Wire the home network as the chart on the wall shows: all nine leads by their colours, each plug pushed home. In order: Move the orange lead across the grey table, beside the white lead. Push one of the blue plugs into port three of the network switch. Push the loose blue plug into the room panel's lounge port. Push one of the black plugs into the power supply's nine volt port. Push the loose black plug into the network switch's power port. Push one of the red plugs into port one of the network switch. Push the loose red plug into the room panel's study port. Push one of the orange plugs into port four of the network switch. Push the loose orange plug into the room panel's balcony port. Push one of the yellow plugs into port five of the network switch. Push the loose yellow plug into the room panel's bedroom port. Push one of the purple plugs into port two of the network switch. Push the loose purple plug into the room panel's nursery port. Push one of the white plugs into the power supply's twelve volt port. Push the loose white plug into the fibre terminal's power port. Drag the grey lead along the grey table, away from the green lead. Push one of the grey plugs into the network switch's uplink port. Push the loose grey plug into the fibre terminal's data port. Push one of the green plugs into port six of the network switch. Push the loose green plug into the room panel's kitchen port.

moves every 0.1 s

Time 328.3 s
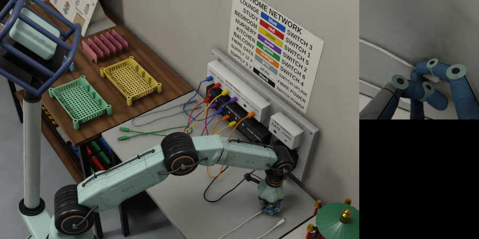C544 R575861509492600496586509550013t500528602i507497640m493498640e498774495

Ri481497487m519497487
Ri482499488m519499488
hold
hold
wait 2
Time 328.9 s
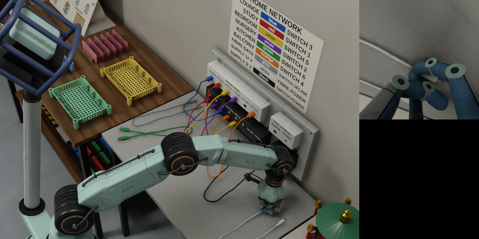C544 R575861509492600496586509550014t500528602i507496639m493496639e498774495

Ri514508503m486508503
Ri512507501m488507501
Ri512506500m488506500
Ri514509504m486509504
